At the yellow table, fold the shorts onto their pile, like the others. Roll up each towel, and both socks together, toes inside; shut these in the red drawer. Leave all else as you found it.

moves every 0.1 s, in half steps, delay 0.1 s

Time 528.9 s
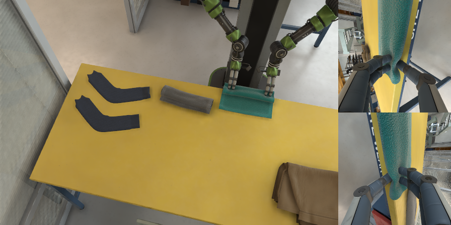C562 R573881489480550415489413452009t500489646i512515648m488515648e534783572 L622881478481550415511587548009t500512647i512486648m488486648e691781540

R500498500t500501499i500496499m500492499 L500498500t500490496i500508497m500509496
Ri500497498m500492499 Lt500484493i500512495m500513494
Rm500491499 Lt500481491i500515493m500516493
Rt500506497i500493497m500494497 Li500515494
Rt500512495i500488496m500490495
Rt500518492i500484494m500486493
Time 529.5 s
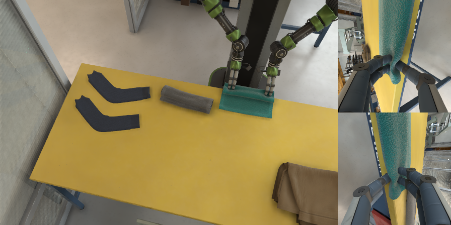C562 R573881489480550415489413452008t500487647i512514648m488511649e533783572 L622881478481550415511587548006t500510645i512487647m488487647e691781540

Rt500518491i500483493m500484493
Rt500517492
hold
R498498501504500500500 L500498500504502500500
R500494500508500497500 L502494499508502497500
R499488498515500498500 L501488497514500496500
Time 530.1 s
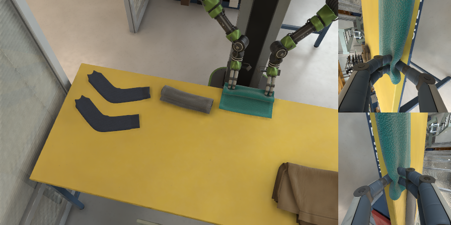C562 R573881489481550416489414451004t500490645i512512647m488511648e533783572 L622881478480551416511586549006t500510645i512487647m488487647e691781540

R497482495523500495500 L499482494523500495500
R496478490529500494500 L496478490529500494500m500515494
R495476489532500491500 L496474486533500493500
R498474485534500490500 L495474484535500492500
R497474483537500491500 L496474482537500491500
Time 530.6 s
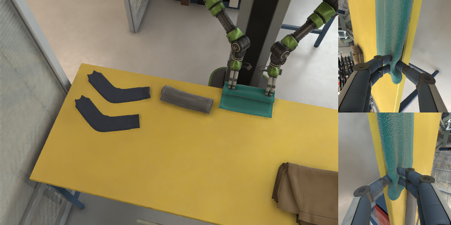C562 R573877488483567428485426434003t500490645i512511647m488511647e538782577 L621877476483568428515574566005t500510645i512487647m488488647e688781547

R496476479537500491500 L494476480537502491500
R495478477537500491500 L493478478537502491500
R495480473537502491500i500485494 L494480475536500489500
R492482472537502491500 L492480472536500489500
R493484469537500491500 L493484469536500489500
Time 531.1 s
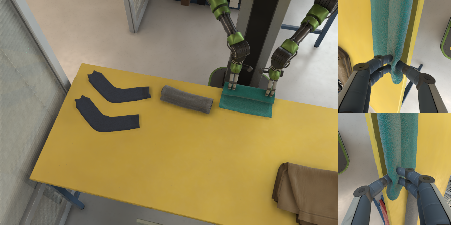C562 R572873483488585449481447417003t500490645i512511647m488510647e547785572 L620873472488585449520553583005t500510645i512488647m488488647e677784546

R493486469537500491500m500486494 L493488469537500491500
R493490469537500491500 L491490468537500491500
R491494468537500491500 L491494468537500491500
R491496468537500491500 L491496468539500490500
R491498468539500490500 L491498468539500490500
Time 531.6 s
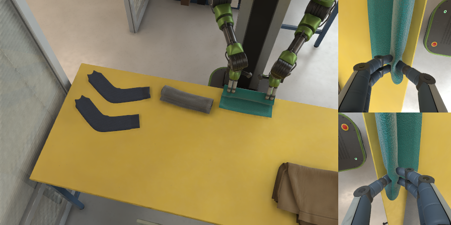C562 R571871478493595470479470407003t500490645i512510647m488510647e552786560 L619871466492595470522531593005t500510645i512488647m488488647e667786536

R491498468539500490500 L491498468539500490500
R491500468537500491500 L491500468536500489500
R493500469533500493500 L493500469534500490500
R494502471529500494500 L494502471530500491500
R493506474527500495500 L495506473526500493500
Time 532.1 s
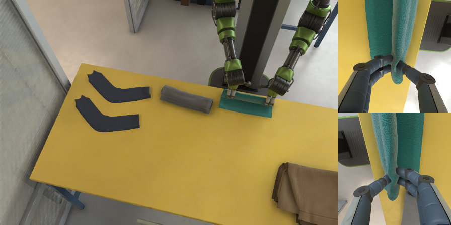C562 R569872471499600496478496403003t500490645i512510647m488510647e556786539 L617872460499600497523504597005t500510646i512489647m488489646e655786517

R493510474523500495500 L493510474522500493500
R494512475521500496500 L494512475520500494500
R493514478517502497500 L493514478518500496500
R496512482514500496500 L496514482514500496500
R497510488510500496500 L497510488510500496500
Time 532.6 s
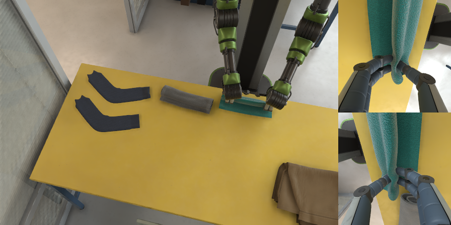C562 R568874466502599512477513403003t500490645i512510647m488510647e557780520 L616874455503599512523487596005t500510646i512489646m488489646e647781500

R497506492506500499500 L499506494506500499500
hold
hold
R499500503 L501500502
hold
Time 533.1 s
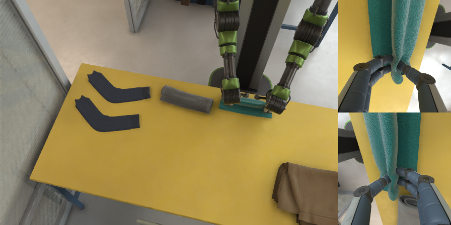C562 R568875465503599516478516404003t500490645i512510647m488510647e557777512 L616875453503599516523483596005t500511646i512489646m488489646e643778493

hold
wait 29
Rt500516492i500487494m500487494 Lt500483492i500512495m500512495
Rt500508496i500494497m500495497 L501498502t500492495i500505497m500505497
R500498500t500494499i500507499m500507499 L500496500t500506499i500494500m500494500
R500496500t500485500i500514500m500515500 L500496500497500499500t500514500i500487500m500487500
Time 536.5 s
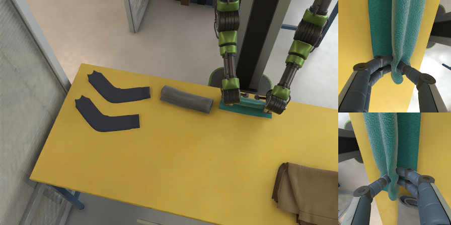C562 R568875464503599516478516404006t500488645i512512647m488511646e557777512 L616875453503599516523483596008t500512645i512487646m488487646e643778493

R500496500497500499500t500484500i500514500m500515500 L500496500t500515500i500486500m500486500
R500494500t500486500i500511500m500511500 L500496500t500514500i500490500m500490500
R500496500496500500500t500495500i500505500m500504500 L500496500497498499500t500506500i500496500m500496500
R499496498i500501500 L501496497496498500500t500501500
R499498498497500502500t500502500 L501496497t500498500
